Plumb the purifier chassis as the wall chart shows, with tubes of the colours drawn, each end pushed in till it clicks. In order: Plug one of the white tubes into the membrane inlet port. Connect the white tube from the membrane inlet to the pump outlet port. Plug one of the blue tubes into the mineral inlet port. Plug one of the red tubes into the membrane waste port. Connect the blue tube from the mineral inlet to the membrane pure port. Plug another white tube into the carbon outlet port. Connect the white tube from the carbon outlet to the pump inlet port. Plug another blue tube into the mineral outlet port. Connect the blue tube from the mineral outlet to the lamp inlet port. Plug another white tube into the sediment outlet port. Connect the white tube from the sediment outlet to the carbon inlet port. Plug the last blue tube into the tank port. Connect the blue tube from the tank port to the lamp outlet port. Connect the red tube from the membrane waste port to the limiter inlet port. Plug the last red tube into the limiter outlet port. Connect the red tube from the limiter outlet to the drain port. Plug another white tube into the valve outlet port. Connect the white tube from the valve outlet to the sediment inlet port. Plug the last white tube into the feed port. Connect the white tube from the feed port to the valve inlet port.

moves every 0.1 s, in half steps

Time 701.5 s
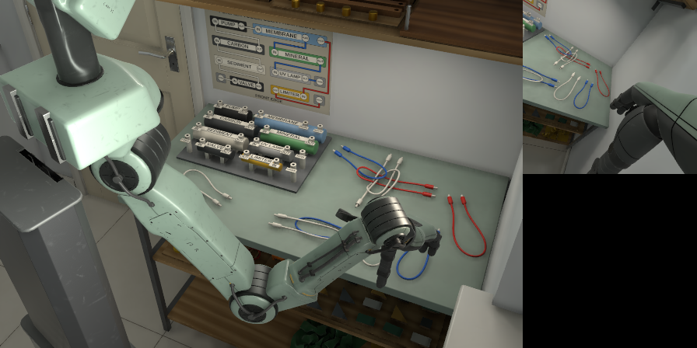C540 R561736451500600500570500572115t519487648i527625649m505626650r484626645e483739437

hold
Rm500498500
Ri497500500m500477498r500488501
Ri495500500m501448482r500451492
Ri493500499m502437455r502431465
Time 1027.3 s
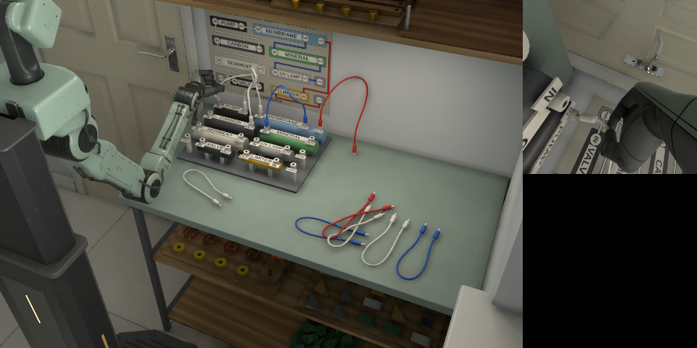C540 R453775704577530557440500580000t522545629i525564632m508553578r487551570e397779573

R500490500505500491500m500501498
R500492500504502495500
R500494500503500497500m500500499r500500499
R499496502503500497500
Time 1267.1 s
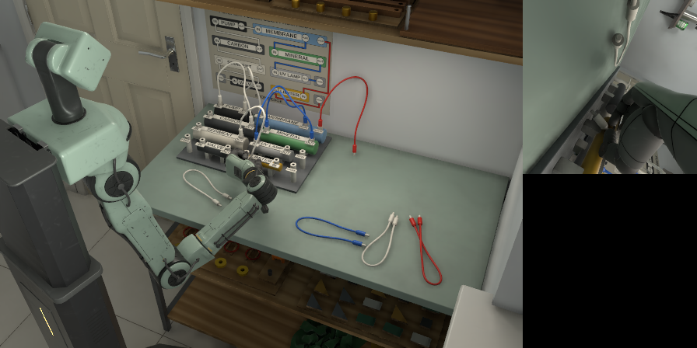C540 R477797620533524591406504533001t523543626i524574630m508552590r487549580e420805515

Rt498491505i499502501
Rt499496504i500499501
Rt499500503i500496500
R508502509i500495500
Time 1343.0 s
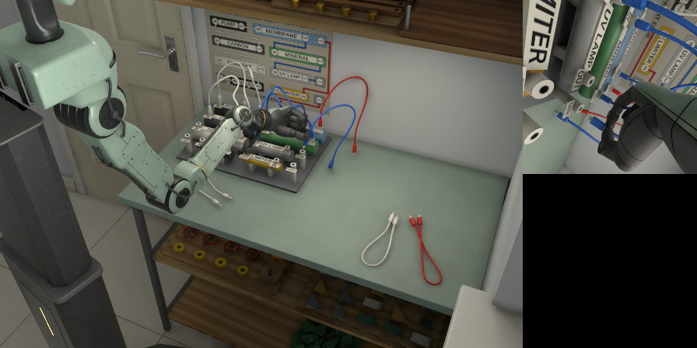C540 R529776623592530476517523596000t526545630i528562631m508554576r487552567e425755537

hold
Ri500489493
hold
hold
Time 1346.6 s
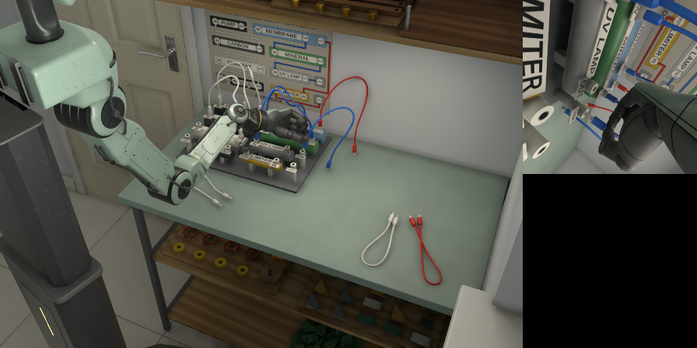C540 R527779622588527462532523592000t525546630i525562631m508554575r487552567e425753542

Rt499514492i502487492
Rt499513492i503488492
R499500502m500499501
Rr501499501
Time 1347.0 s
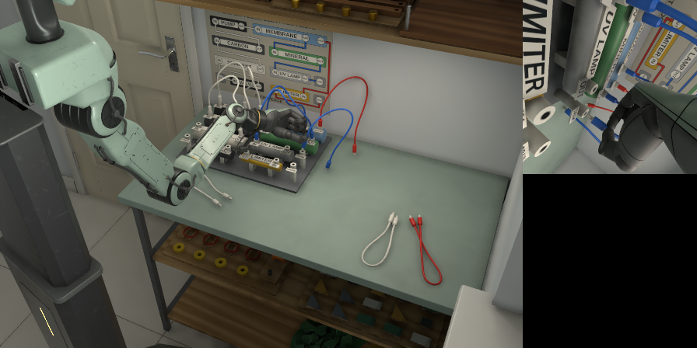C540 R527779622588527462532523592000t525545630i525562631m508554574r486553566e425753542

hold
Rm500500501
hold
hold
R498502499
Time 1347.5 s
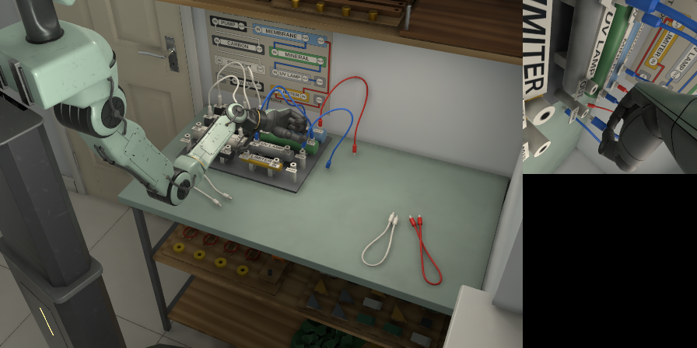C540 R527779622588527462532523592000t525545630i525562631m508554575r487552567e425753542

R496504499
R498506499
hold
R504502499
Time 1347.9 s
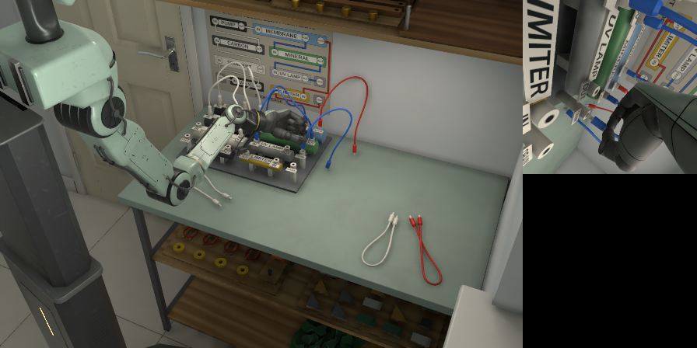C540 R526780622588527462532523592000t525545630i525562631m508554575r487552567e425753542

R508502501i503488493
R508502501
R506502502
R504504501
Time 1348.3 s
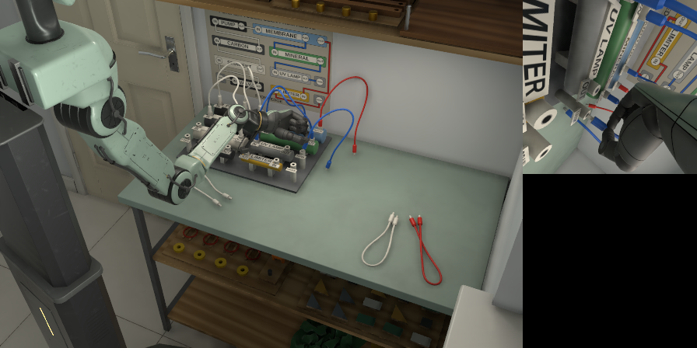C540 R528780622588527462533523592000t525545630i525562631m508554575r487552567e426753543

R504502501
R502502501
hold
Rt499515492i503487492
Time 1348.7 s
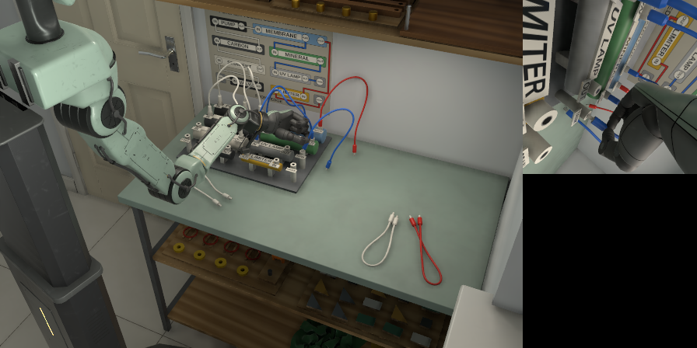C540 R528781622588527462532523592000t525545630i525562631m508554575r487552567e426752543

hold
Rt499514492i503488493
hold
hold
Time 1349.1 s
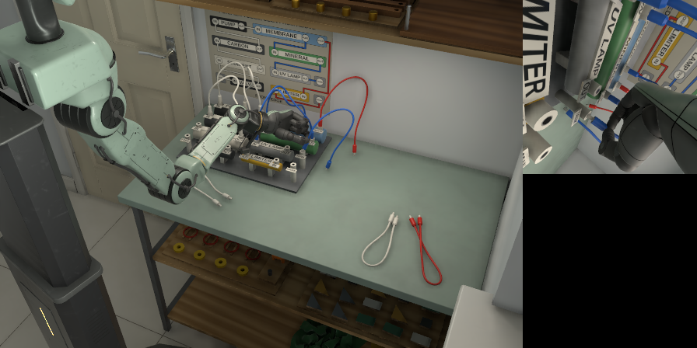C540 R528781622588527462532523592000t525545630i525562631m508554575r487552567e426752543

hold
Ri503487492
Ri503488493
hold
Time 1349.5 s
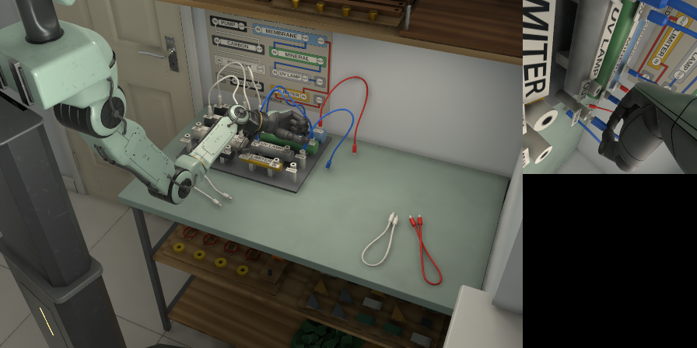C540 R528781622588527462532523592000t525545630i525562631m508554575r487552567e426752543

Rt499515491i503487492
hold
hold
hold
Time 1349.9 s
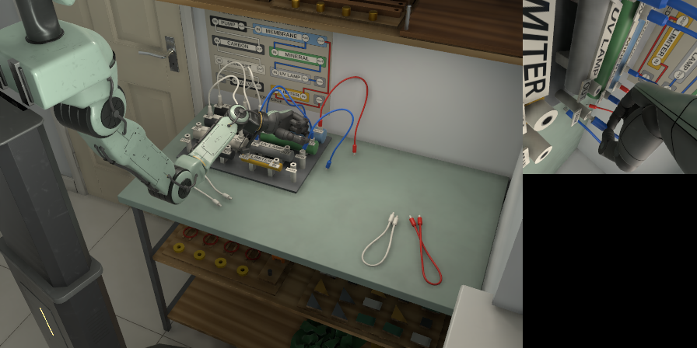C540 R528781622588527462532523592000t525545630i525562631m508554575r487552567e426752543

Rt499516490i503486491
Rt499515491i503487492
R497500497504504495500t499514492
R493500496510508489500t499516490i503486491
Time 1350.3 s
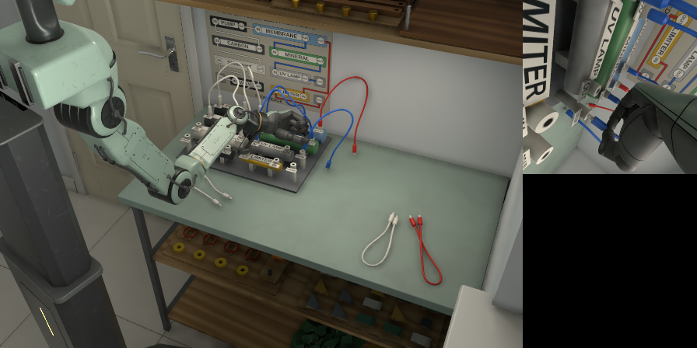C540 R528780622588526461535521591000t525545630i525562631m508554575r487552567e426753543

R491502495513510486500t499514492i502488493
R490502492512510483500t500515491i503487492
R490504492512510483500t500518489i503484490
R492504493512512483500t500520487i503482488
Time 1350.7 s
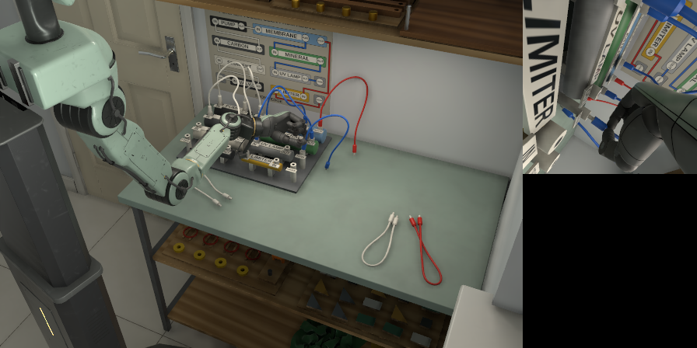C540 R526780620588520456544507590000t525545630i525562631m508554575r487552567e423753542

R492502497513508494500t501523485i504480486
R496502501511504510500t502525483i505479484
R496502501510502520500t502526482i505477483
R496500501511500523500
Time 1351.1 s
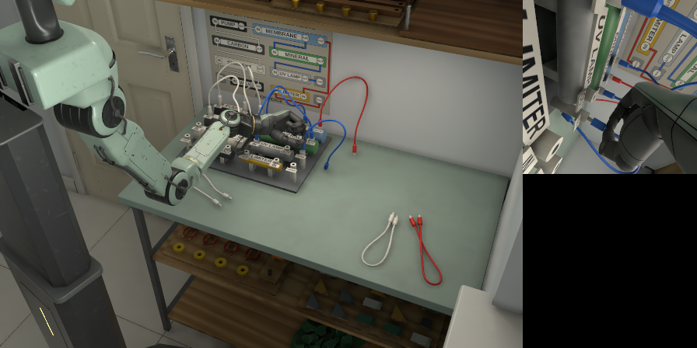C540 R525780620584530455546503589000t525546630i525562631m508554575r487552567e423753542

R495500502512500521500
R494502504512500521500
R494502506507500515500
R496502505504500508500
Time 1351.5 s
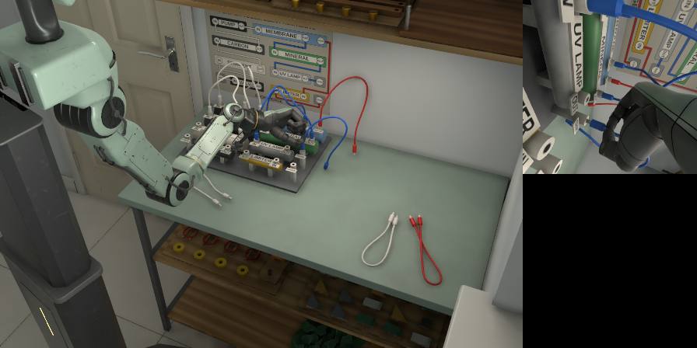C540 R524780620580543458546502589000t524546630i525562631m508554575r487552567e424753542

R497504503
hold
hold
hold
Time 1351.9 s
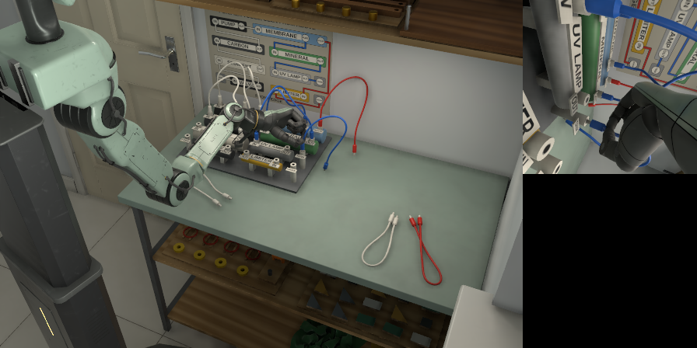C540 R524780620580543458546502589000t524546630i525562631m508554575r487552567e424753542

hold
hold
hold
hold
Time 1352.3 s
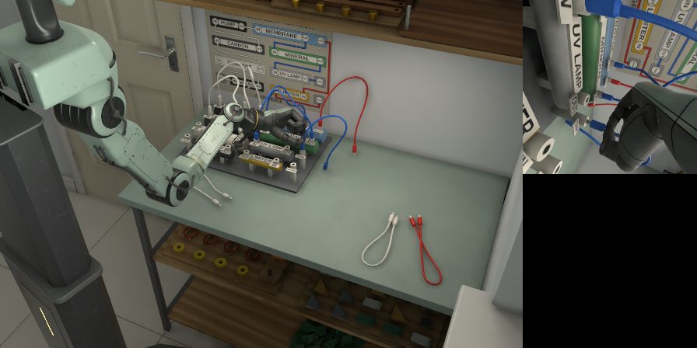C540 R524780620580543458546502589000t524546630i525562631m508554575r487552567e424753542

Rt503526482
hold
hold
R499508502
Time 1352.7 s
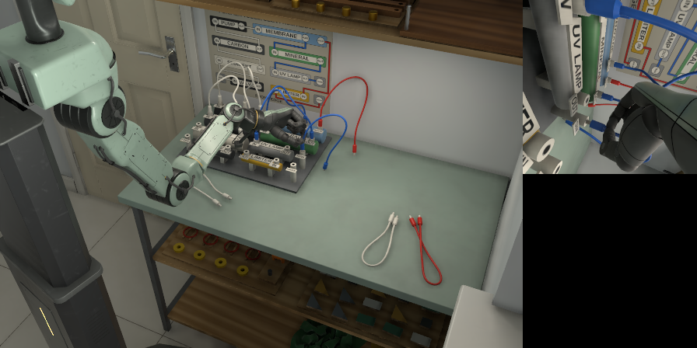C540 R524780620580543458546502589000t523546630i525562631m508554575r487552567e424753542

R500514500
R498522499t503525483i505478484
R497528501t502523485i504480486m500500501
R499528502t502520487i504483488r500500501
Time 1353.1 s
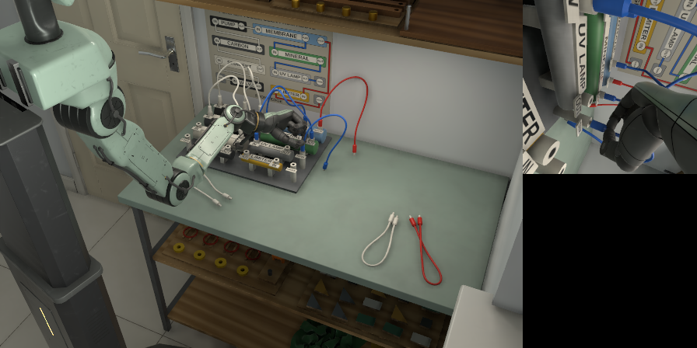C540 R525782620580543458546501589000t523546630i525562631m508554576r487552567e424753542

R498530499t502519488i504484489m500499502r500499502
R497528501t501518489i503485490m500499502r500499502
R495528502t501516490i503486491m500499502r500499502
R493530502t501513492i502488493m500500502r500500502
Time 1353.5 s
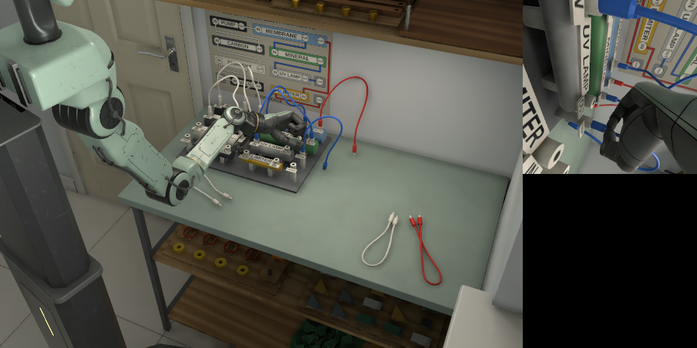C540 R525783620580543459546501589000t523546630i525562631m508553578r487550570e425753542

Rt501512493i502490494m500500503r500499502
Ri502489493r500499502
R496530501t501513492i501488492m500500502
R496522499
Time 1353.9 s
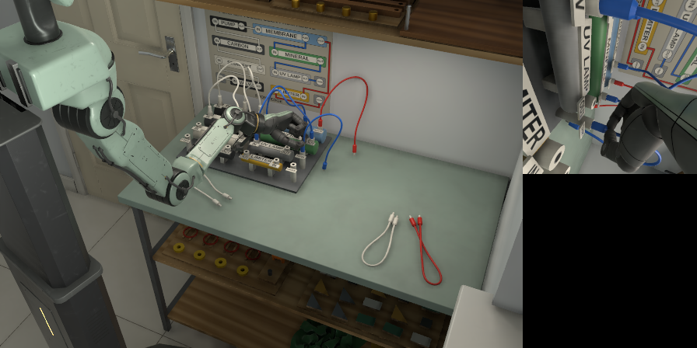C540 R525784620580543459546501589000t521545630i525563631m508553581r487549572e425753542

R498510499t503514492i503487492
R496504499
R496498499t503516491i503486491
hold
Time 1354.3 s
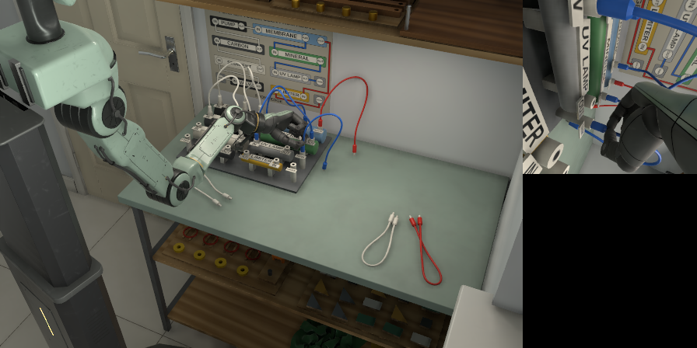C540 R524783620580544458546502589000t521546630i525563631m508553581r487549572e424753542

Rt503516490i503485490m500500499
Rt503517490i503484490r500501499
Ri503484489
R497500501499500502500
Rt502510493i502491493m500500502r500499502
Rt501498497i499505498m500499506r500498506
